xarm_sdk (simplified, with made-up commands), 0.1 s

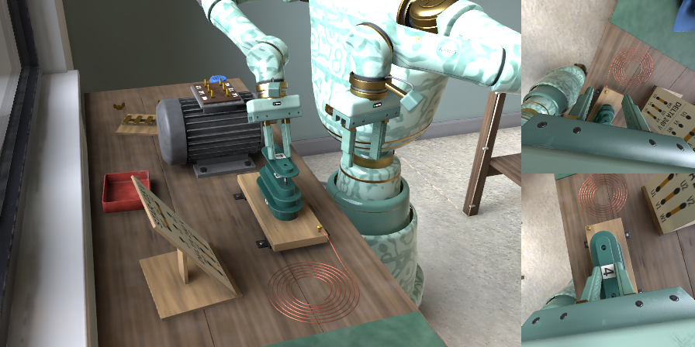R 410 162 161, 9 43 -90, 98 -21 0, 25. L 383 400 257, 0 0 -100, 100 1 0, 52. Base. Camera 966 1073 716, -42 -76 -49, -87 49 0
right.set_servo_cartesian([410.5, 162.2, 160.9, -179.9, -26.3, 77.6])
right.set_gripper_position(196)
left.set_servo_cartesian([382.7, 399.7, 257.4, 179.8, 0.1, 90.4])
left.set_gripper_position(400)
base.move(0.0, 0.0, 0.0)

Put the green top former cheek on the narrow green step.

right.set_servo_cartesian([409.6, 162.5, 152.3, -179.8, -26.3, 77.6])
right.set_gripper_position(0)
left.set_servo_cartesian([382.9, 399.5, 257.4, 179.8, 0.1, 90.4])
base.move(0.1, -0.1, 0.0)
